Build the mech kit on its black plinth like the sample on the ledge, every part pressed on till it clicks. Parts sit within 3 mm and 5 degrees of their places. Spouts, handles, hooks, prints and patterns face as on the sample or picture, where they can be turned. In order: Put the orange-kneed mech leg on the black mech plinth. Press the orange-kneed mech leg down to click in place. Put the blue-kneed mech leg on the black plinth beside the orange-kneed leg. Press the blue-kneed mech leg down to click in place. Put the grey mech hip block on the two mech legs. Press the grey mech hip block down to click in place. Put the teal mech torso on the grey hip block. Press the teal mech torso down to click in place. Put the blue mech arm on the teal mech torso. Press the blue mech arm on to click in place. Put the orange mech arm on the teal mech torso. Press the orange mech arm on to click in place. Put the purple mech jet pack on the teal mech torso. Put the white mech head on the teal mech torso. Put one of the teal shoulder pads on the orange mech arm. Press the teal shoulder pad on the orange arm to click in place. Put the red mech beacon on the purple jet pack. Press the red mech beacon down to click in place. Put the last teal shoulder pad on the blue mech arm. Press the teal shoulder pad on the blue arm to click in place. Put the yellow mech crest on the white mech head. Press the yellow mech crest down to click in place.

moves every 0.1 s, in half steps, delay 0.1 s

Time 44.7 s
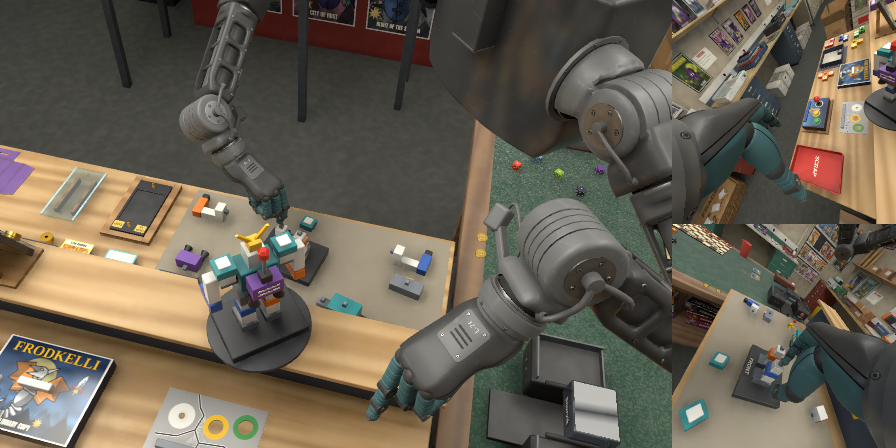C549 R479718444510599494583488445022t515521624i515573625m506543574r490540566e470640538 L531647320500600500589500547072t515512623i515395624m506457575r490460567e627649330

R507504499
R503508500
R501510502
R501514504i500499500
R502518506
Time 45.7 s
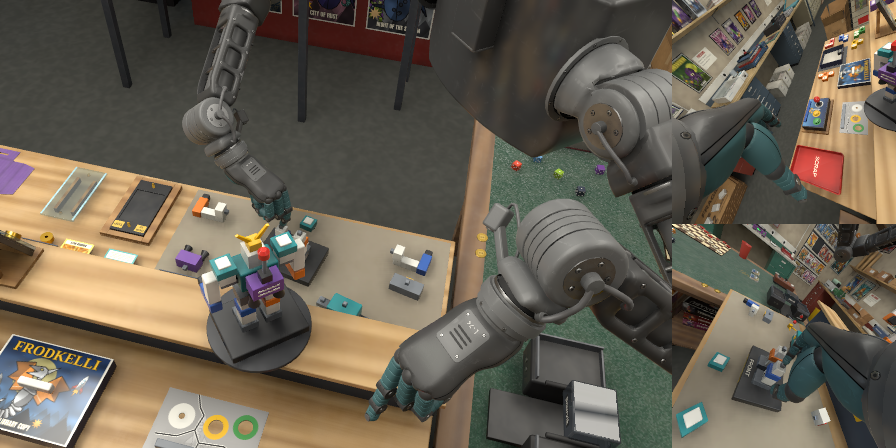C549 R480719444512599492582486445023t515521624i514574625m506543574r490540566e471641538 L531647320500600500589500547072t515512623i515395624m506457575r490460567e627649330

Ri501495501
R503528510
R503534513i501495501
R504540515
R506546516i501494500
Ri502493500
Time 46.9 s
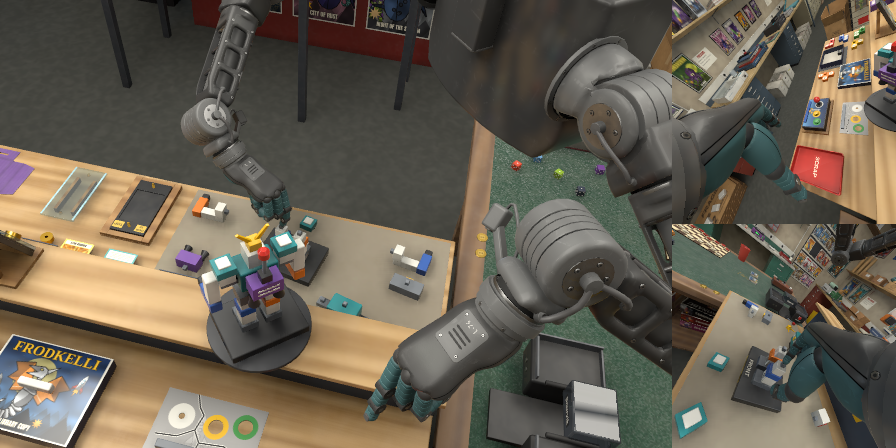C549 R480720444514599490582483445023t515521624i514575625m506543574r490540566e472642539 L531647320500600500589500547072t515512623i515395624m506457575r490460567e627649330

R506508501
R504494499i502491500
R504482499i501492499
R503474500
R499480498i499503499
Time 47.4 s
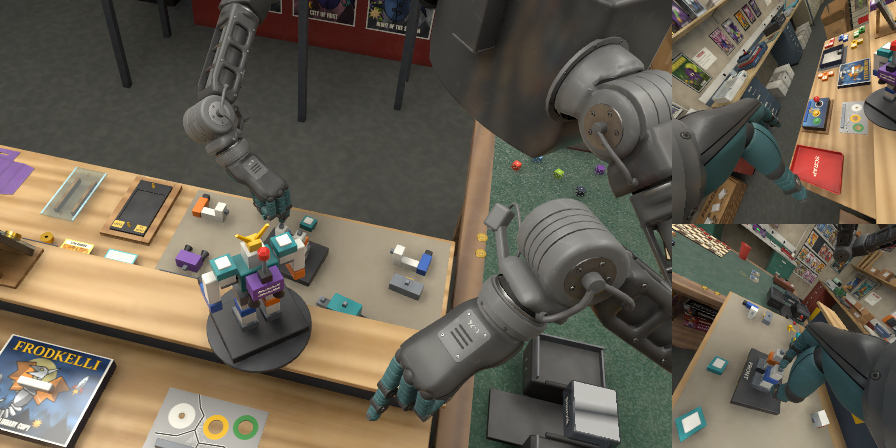C549 R481717443511599493582487445018t515521624i517565626m506543574r490540566e471641538 L531647320500600500589500547072t515512623i515395624m506457575r490460567e627649330

R500492500i499507500
Ri499507500
R500500500i499505500
R499498498t500496500i499506500 L498502501501502502500
R500488500t499484500i499517500 L501506507502510506500
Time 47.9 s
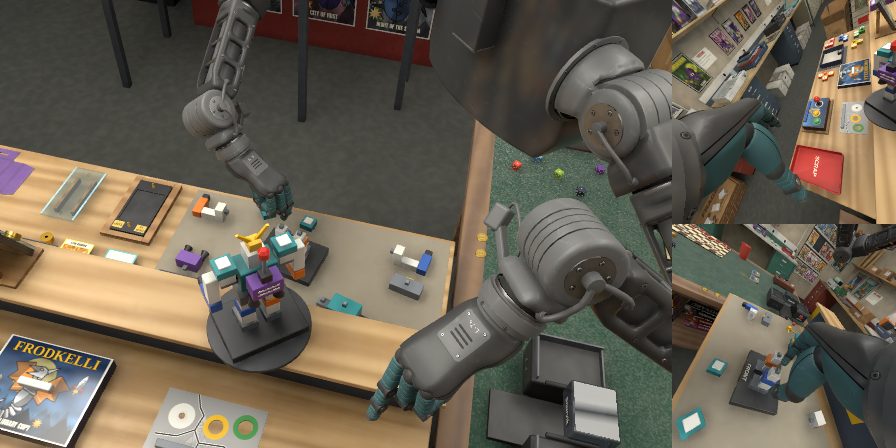C549 R481715443511599494583488445022t515521624i516572626m506543574r490540566e470639538 L531646320500600500589500546072t515512623i515395624m506457575r490460567e627649330

R504474499t500477500i500523500 L500512516503520513500
R523462494501498502500t500481500 L499524530505530522500
R551460484501496502500i500509499e492480496 L497532544506538526500
R585482471501494504500 L498538551507542528500
R608508465501494504500 L496538552509544529500
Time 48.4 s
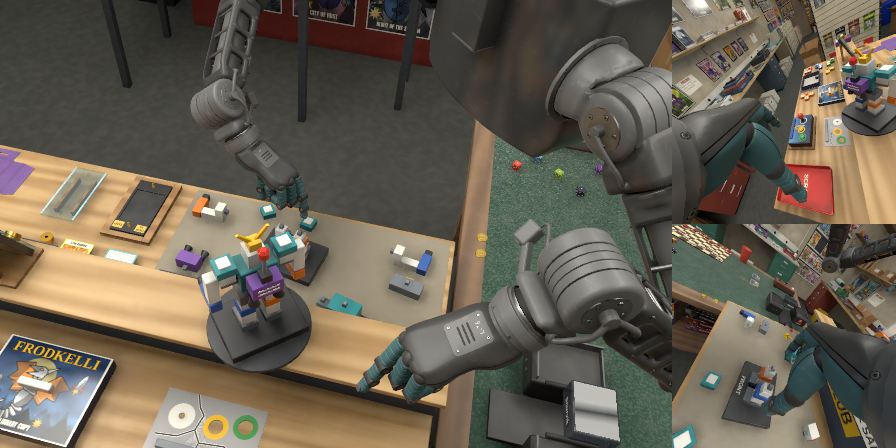C549 R488707441510599495584489446057t515497625i515595625m506543574r490540566e470636539 L530651327485599506596513524072t515512623i515394624m506457575r490460567e629662339

R622524459503492503500 L496540552509544529500
R623528461503492503500 L495542553509544529500
R620528460501492504500 L495546556509544529500
R622530462501492504500 L494548559509544529500
R622530462501494504500 L494548562507544531500
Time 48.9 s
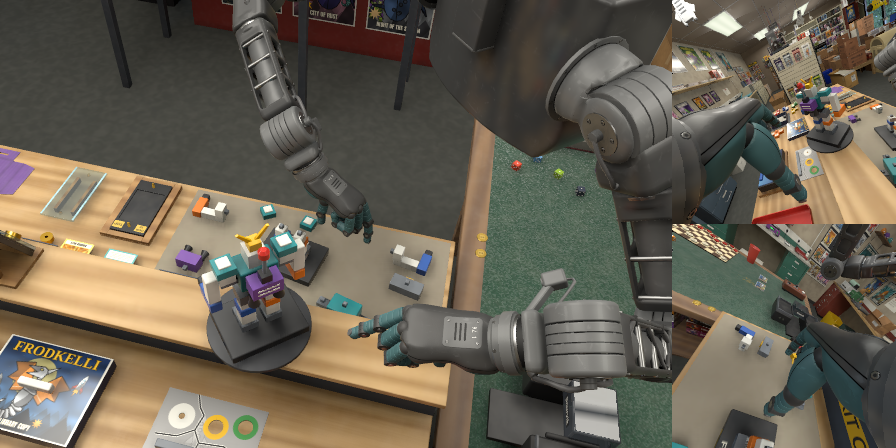C549 R519713431506600497588494452058t515497625i515596625m506543574r490540566e467642525 L528662342465591524591539488072t515512623i515394624m506457575r490460567e631678358

R617530460501494504500 L493550563506544529500
R606536465501494504500 L491550564507544528500
R590544470501494504500 L491550564507544528500
R560546482501496504500 L491550564509544529500
R532544492501496502500e517524468 L489552566507542528500
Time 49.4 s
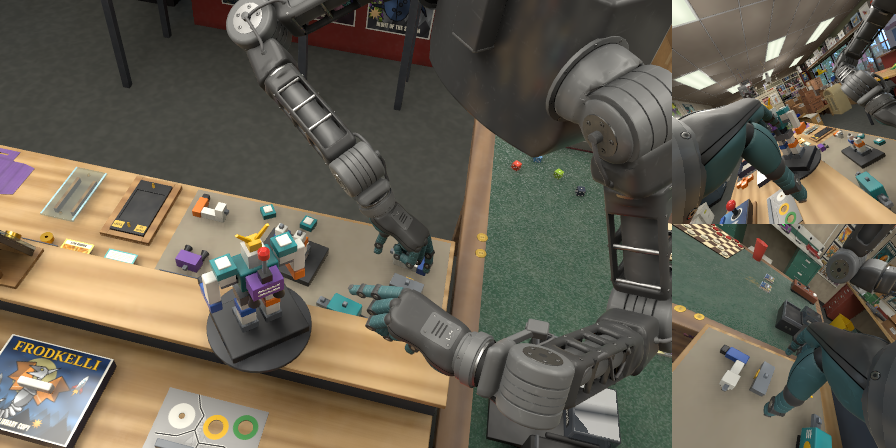C549 R546723423502600499590498457058t515497625i515596625m506543574r490540566e470653503 L526674360456577545567562459072t515512623i515394624m506457575r490460567e628685372

R510528497500498500500 L488548561508540525500
L489542553506536523500
L492532540504528517500
L494524531503520513500
R500500500 L498512517
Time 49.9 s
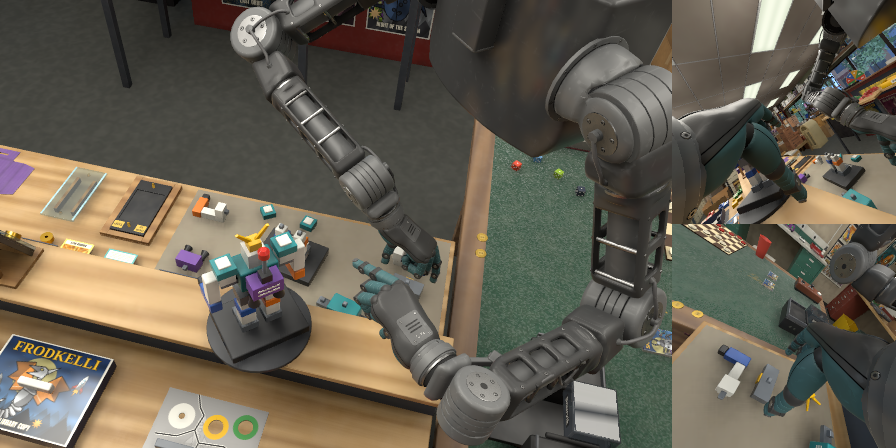C549 R548728422501600500591499458058t515497625i515596625m506543574r490540566e473657499 L523684374458565563538576447072t515512623i515394624m506457575r490460567e622689377

hold
hold
hold
R500512500 L500500500500502500500
R501526502
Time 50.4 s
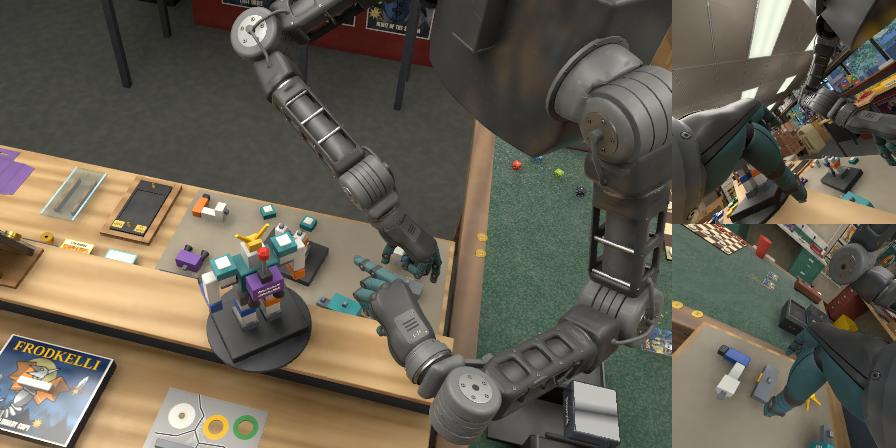C549 R548728422501600500591499458058t515497625i515596625m506543574r490540566e473657499 L523685376458564564535577446072t515512623i515394624m506457575r490460567e621690377

R501538502
R501542502501498502500
R501544502
R501540502
R500530500
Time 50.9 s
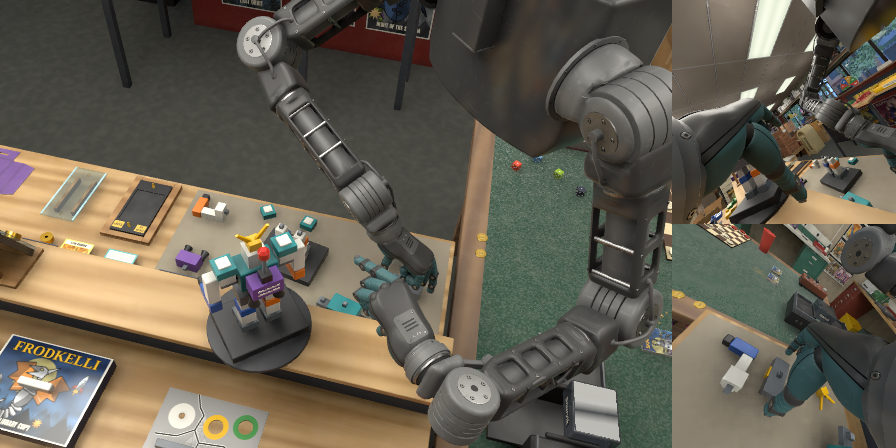C549 R549738422501600500591500459058t515497625i515596625m506543574r490540566e475661498 L523685376459564565534577446072t515512623i515394624m506457575r490460567e620690377

R500522500
Re500500497
hold
hold
hold
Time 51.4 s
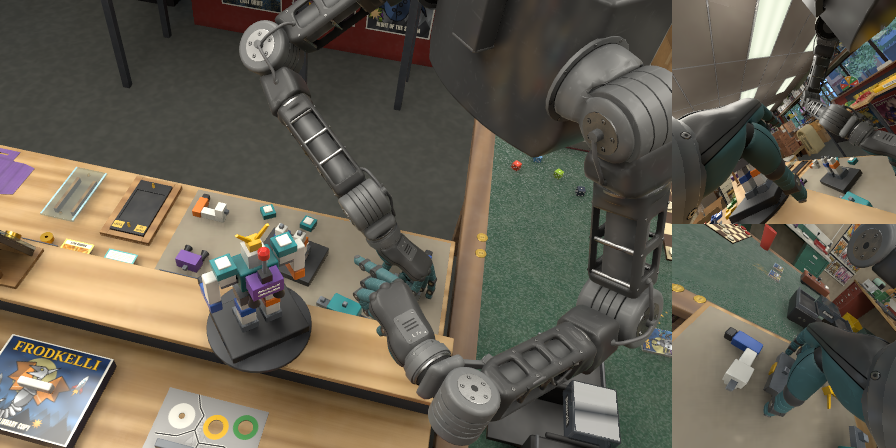C549 R549741422501600500591500459058t515497625i515596625m506543574r490540566e477662498 L523685376459564565534577446072t515512623i515394624m506457575r490460567e620690377

Rt500504500i500494500
hold
Rt500504500i500494500
Rt500504500i500494501
Rt500504500i500493501
Rt500504500i500495500
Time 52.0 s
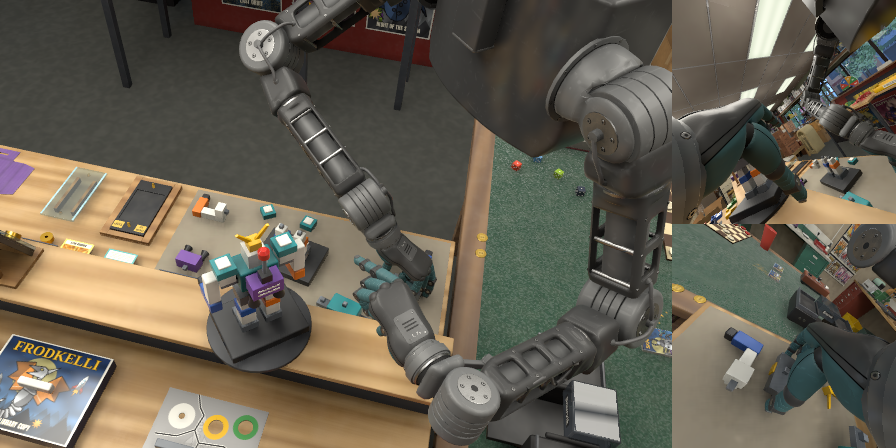C549 R549741422501600500591500459049t515502625i515588625m506543574r490540566e477662498 L523685376459564565534577446072t515512623i515394624m506457575r490460567e620690377

Rt500504500
Rt500504500i500497500
Rt500504500i500495500
Rt500501500i500497500
Rt500508500i501491499m501500498r500501499
Rt500515499i501485498m501500497r500500497
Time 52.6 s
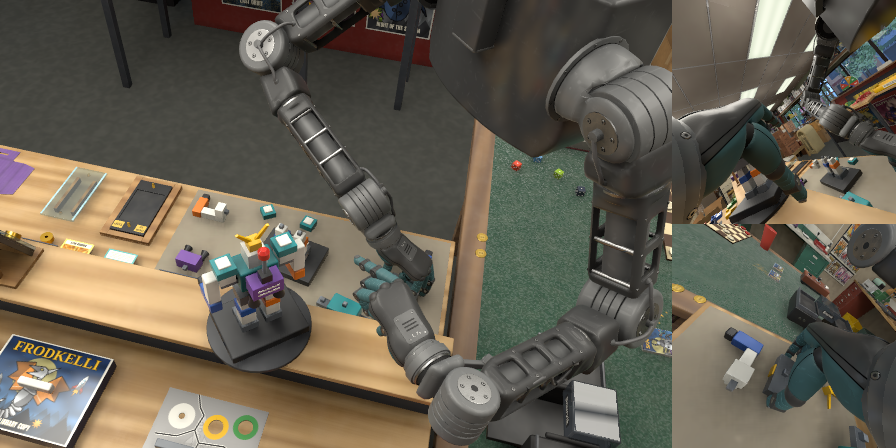C549 R549741422501600500591500459042t515506625i515582626m506543574r490540566e477662498 L523685376459564565534577446072t515512623i515394624m506457575r490460567e620690377

Rt501518499i502484498m500500497
Rt501520499i501483498m500500497r500500497
Ri501482498m500500497r500500497
Rm500500497
Rt501519498m500500497r500500497
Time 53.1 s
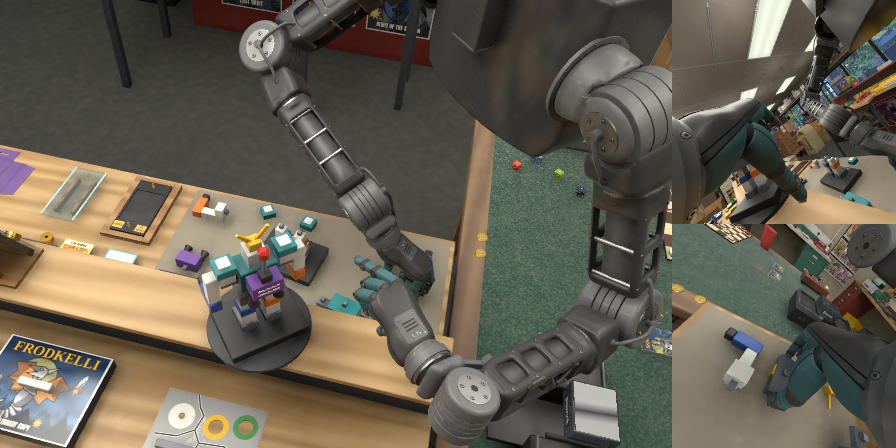C549 R549741422501600500591500459039t515508625i515581625m506543569r490540561e477662498 L523685376459564565534577446072t515512623i515394624m506457575r490460567e620690377

hold
R500488500m500500497r500501497
R497474500
R487448503m500500497r500501498
R472428507
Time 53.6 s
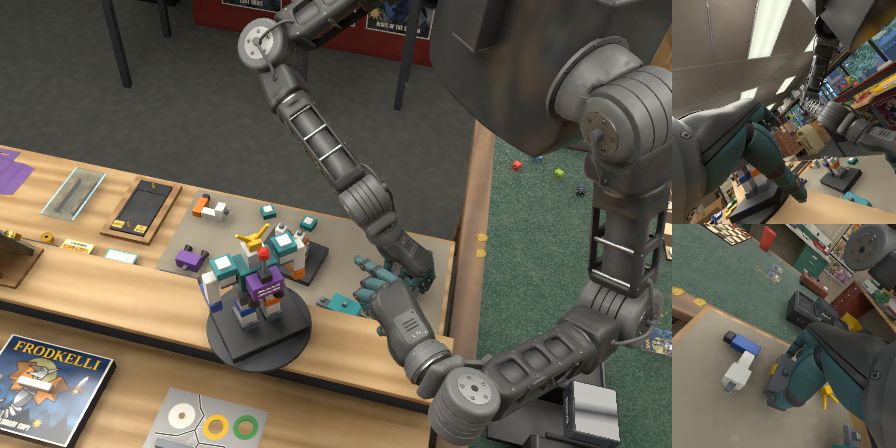C549 R548738423501600500591500459039t515508624i514581625m506543565r490541557e476661498 L523685376459564565534577446072t515512623i515394624m506457575r490460567e620690377

R446414513e461444535
R424410521m500501499r500501499e458432550
R408414527e464430561
R402422529500498500500
R396434531
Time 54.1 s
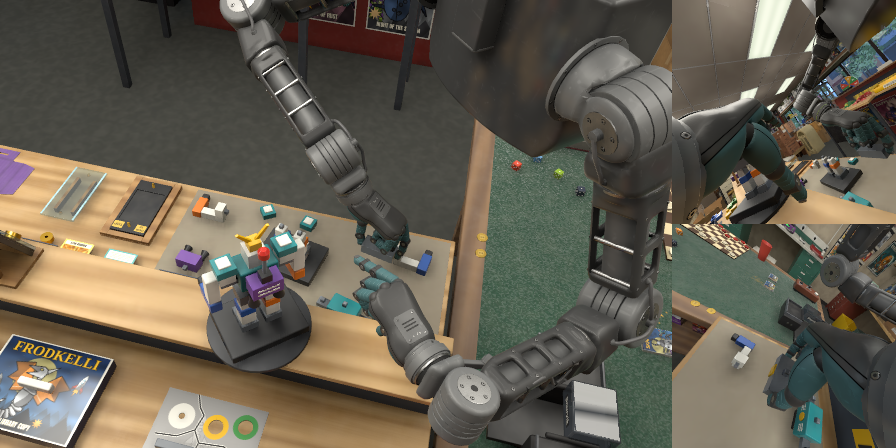C549 R531716427500600500591500459040t515508624i514581625m506544563r490542556e467647509 L523685376459564565534577446072t515512623i515394624m506457575r490460567e620690377

R389444532502498499500
R383462531502498499500
R381482531
R391508531
R408528527
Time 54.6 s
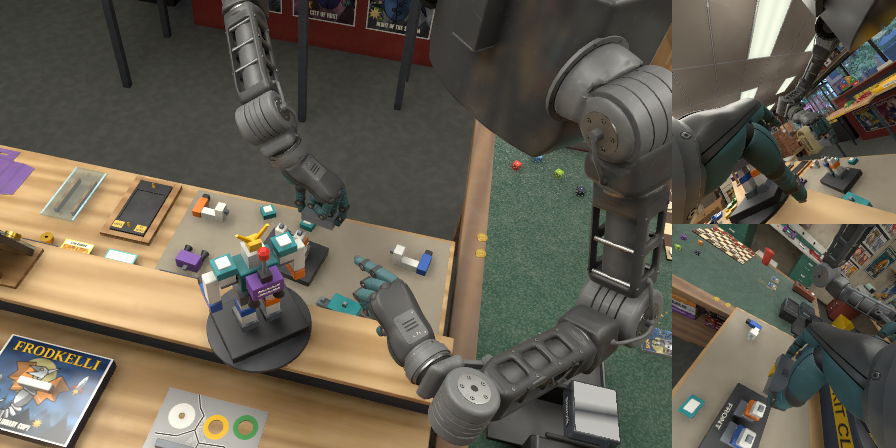C549 R501706435501600500592499460040t515508624i514581625m506544563r490542556e465636526 L523685376459564565534577446072t515512623i515394624m506457575r490460567e620690377

R440542516501498502500
R469544507
R490530503
hold
hold
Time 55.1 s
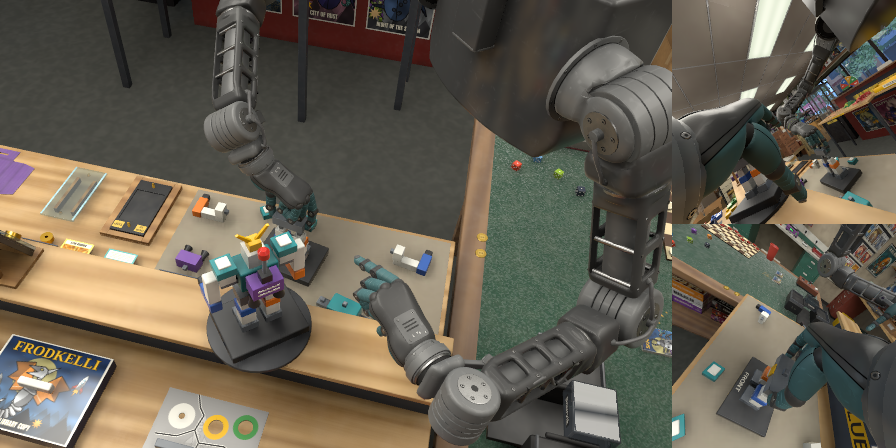C549 R490714439501600500592499461040t515508624i514581625m506544563r490542556e467638529 L524685376459564565534577446072t515512623i515394624m506457575r490460567e620690377

hold
R503502497
R502504496
R502508496
R500510500
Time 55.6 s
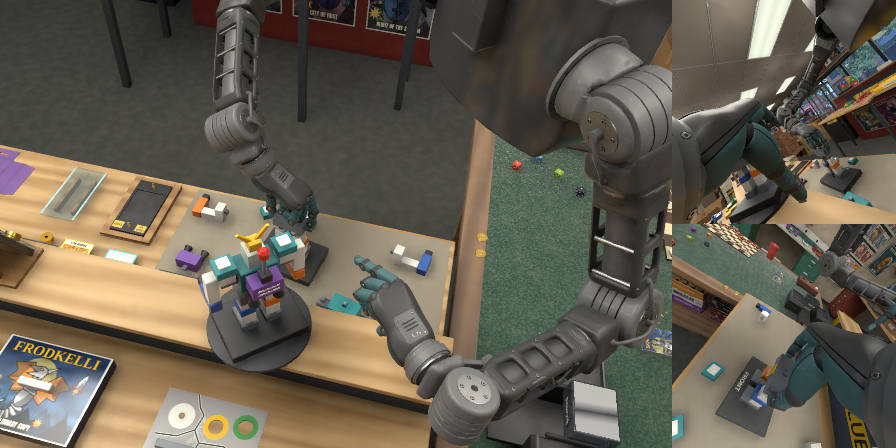C549 R490715438500600500592500461040t515508624i514581625m506544563r490542556e467638528 L523685376459564565534577446072t515512623i515394624m506457575r490460567e620690377

R500508500
R500506500
hold
hold
hold
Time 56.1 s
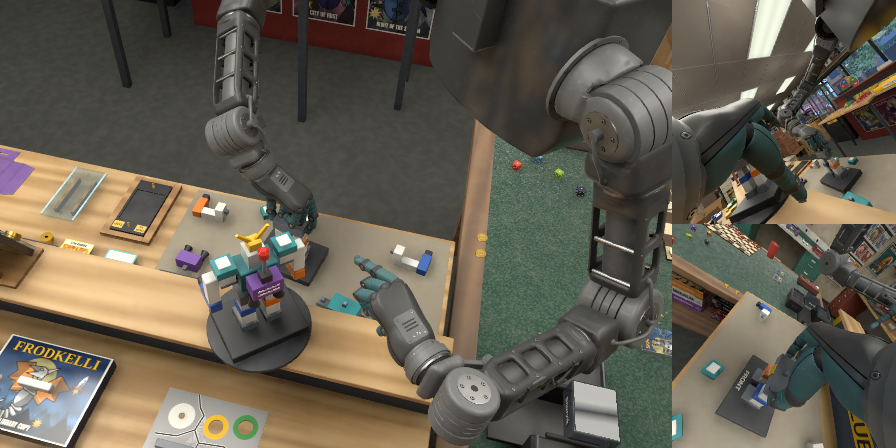C549 R491717438500600500592500461040t515508624i514581625m506544563r490542556e467639528 L523685376459564565534577446072t515512623i515394624m506457575r490460567e620690377

R498500501
R500500503t500518498i503481497m500501500r500501500
R500504503
R501506502
R500506500
R500506500
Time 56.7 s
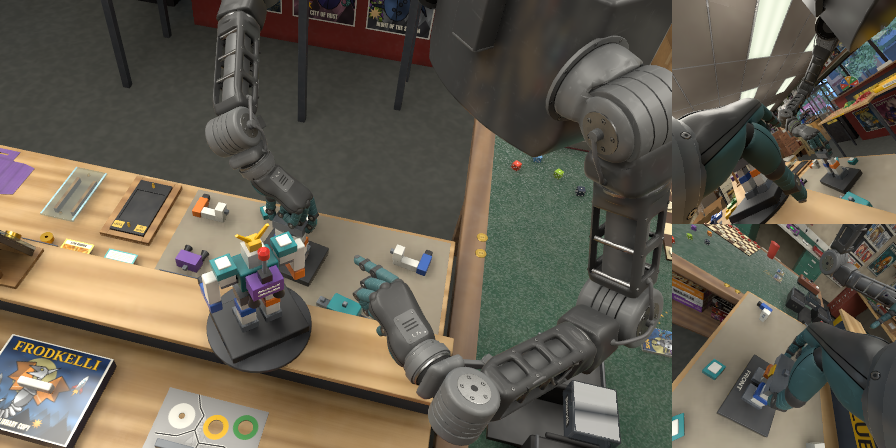C549 R491717438500600500592500461041t514507624i516580625m506545563r490543556e467639528 L523685376459564565534577446072t515512623i515394624m506457575r490460567e620690377

R500510500t501519499i500483498
R500512500
hold
hold
hold
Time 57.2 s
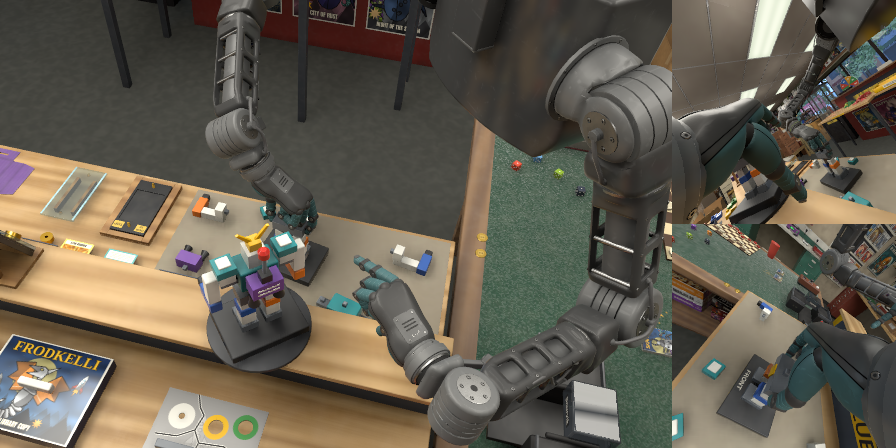C549 R490718438500600500592500461041t514507624i515581625m506545563r490543556e467640528 L523685376459564565534577446072t515512623i515394624m506457575r490460567e620689377

L500500500
hold
hold
Rt501509500i501491499
Rt500499500i500499500
Rt500498500i500502500
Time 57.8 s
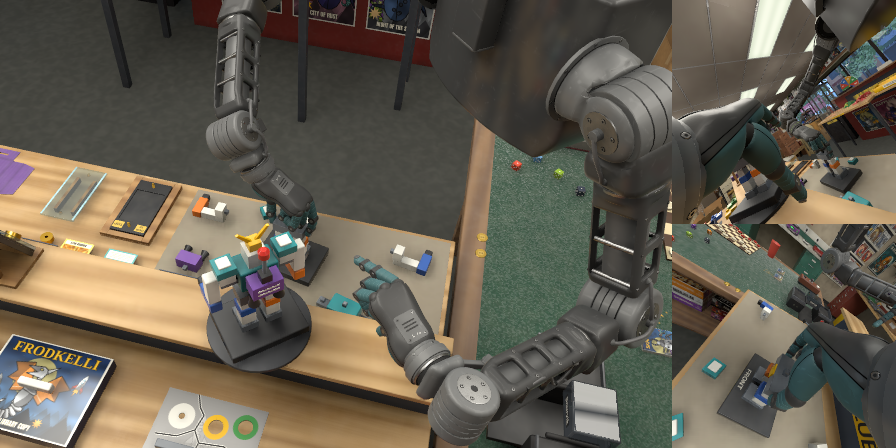C549 R491719438500600500592500461041t514507624i514582625m506545563r490543556e467640528 L523685376459564565534577446072t515512623i515394624m506457575r490460567e620690377

Rt500496500i500504500
Rt500492500i500511500m500499503r500499502
Rt501493500m500499507r500499505
Rt501498500i501506500m500498508r500499505
Ri501501500m500499507r500499505
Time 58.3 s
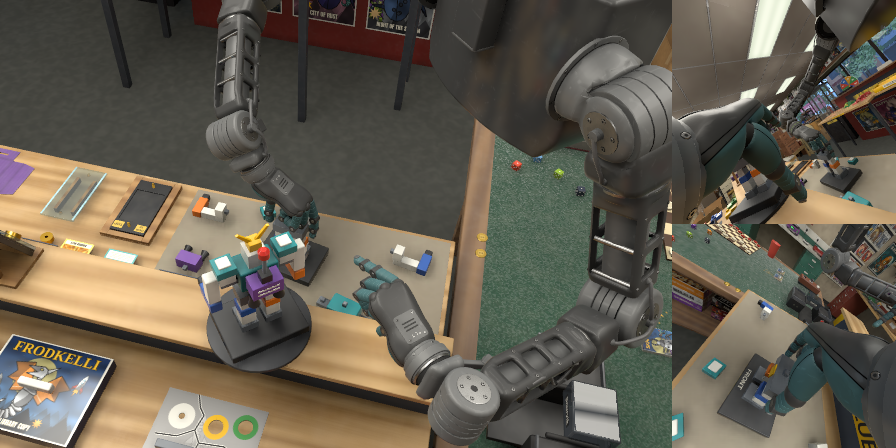C549 R491719438500600500592500461054t515499624i514593625m506544568r490542559e467640528 L523685376459564565534577446072t515512623i515394624m506457575r490460567e620690377

R497500500t500502500r500499505
R496500501i500499500m500500503r500499504
R497494500r500499503
R502482499
R497468500500492503500
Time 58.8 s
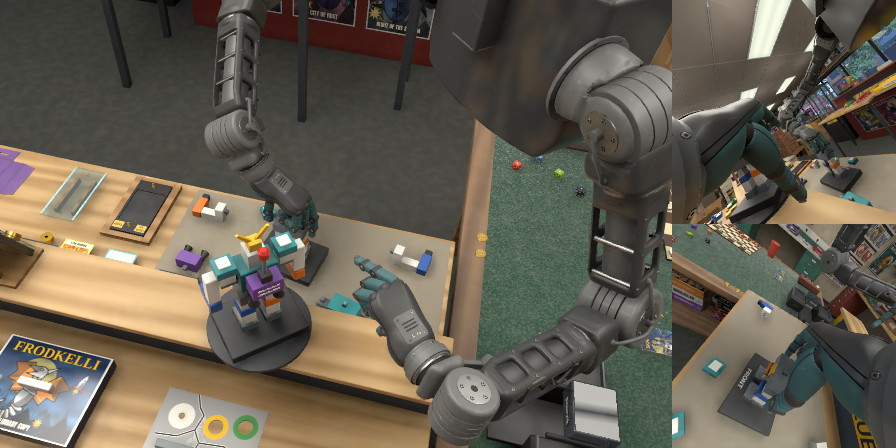C549 R490718438500600500592500461051t515501624i515592625m506543574r490541565e467640528 L523685376459564565534577446072t515512623i515394624m506457575r490460567e620690377

R483458501502482506500
R467460501503470510500
R453472500503462513500
R454488501503462513500
R464498504503470510500
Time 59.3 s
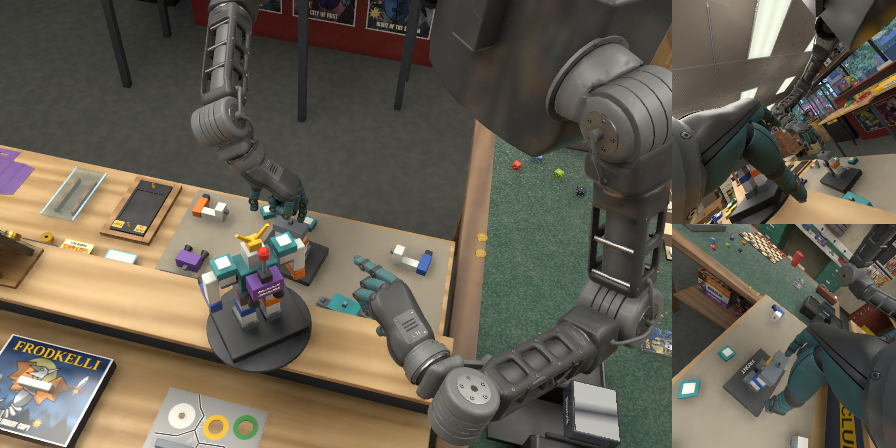C549 R482710439493600501598507483051t515501624i515592625m506543574r490540566e465635525 L523685376459564565534577446072t515512623i515394624m506457575r490460567e620690377

R478504502502480506500
R491504502503490503500
hold
R502500499
hold
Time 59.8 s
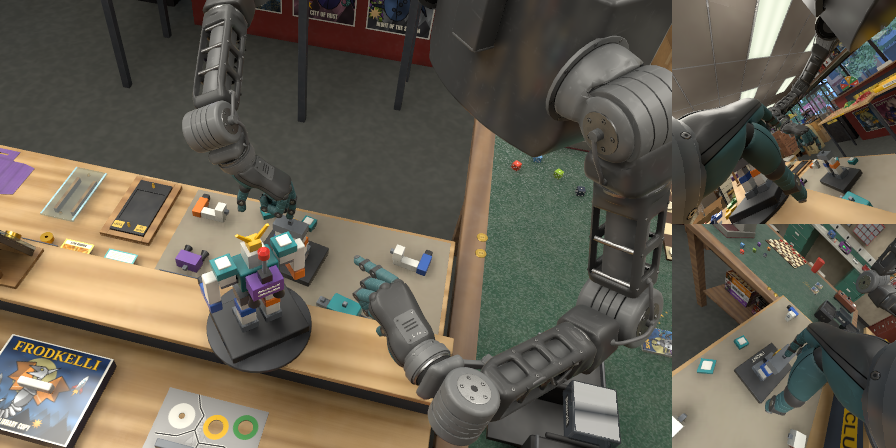C549 R478710439488599501599512496051t515501624i515592625m506543574r490540566e464634520 L523685376459564565534577446072t515512623i515394624m506457575r490460567e620690377

hold
R502504499
R503508497
R502510499
R501510502
R501512504
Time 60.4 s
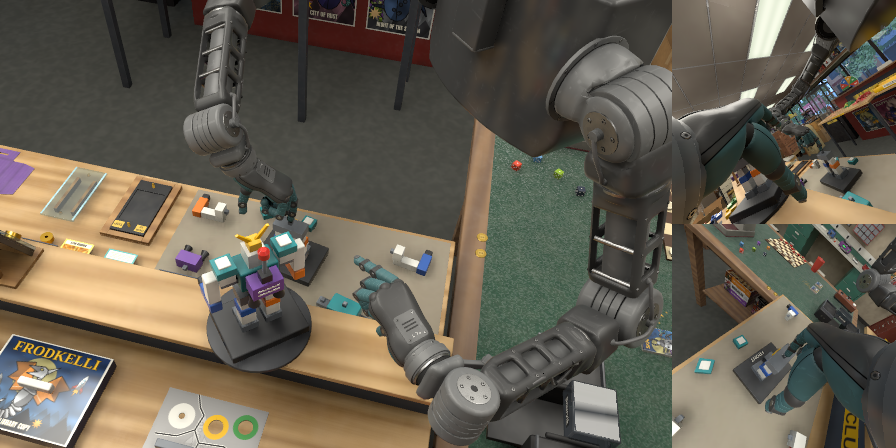C549 R479711439488599501599512496051t515501624i515592625m506543574r490540566e464635520 L523685376459564565534577446072t515512623i515394624m506457575r490460567e620690377

R502518506
R502524506
R504526507
hold
Ri502499501
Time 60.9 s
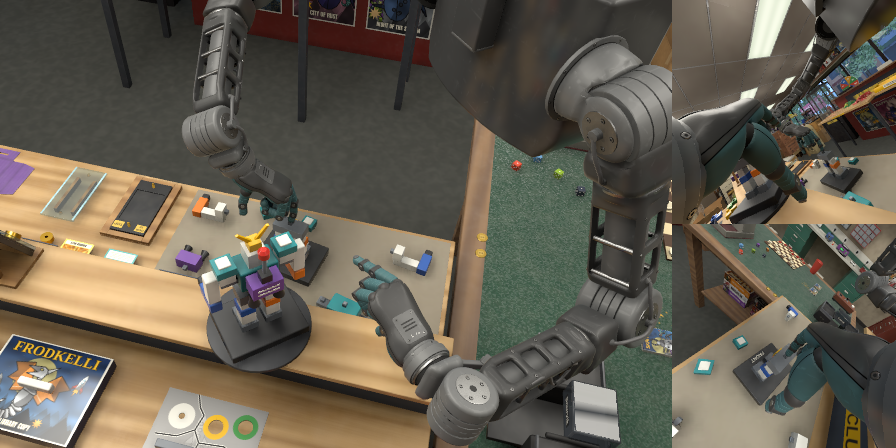C549 R479712439491600501599509495052t515501624i514593625m506543574r490540566e464636520 L523685376459564565534577446072t515512623i515394624m506457575r490460567e620689377

Ri502500501
hold
R502524506i502500501
R504530507
R503536510
R505540512i503500501e500504497
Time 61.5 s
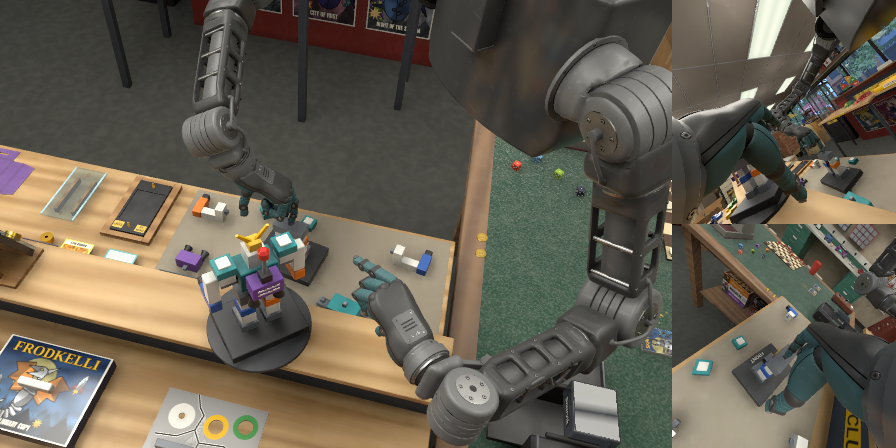C549 R479713439491600500600509495051t515501624i514592625m506543574r490540566e464636520 L523685376459564565534577446072t515512623i515394624m506457575r490460567e620689377

R505544512
hold
R505542512
hold
Ri504500502
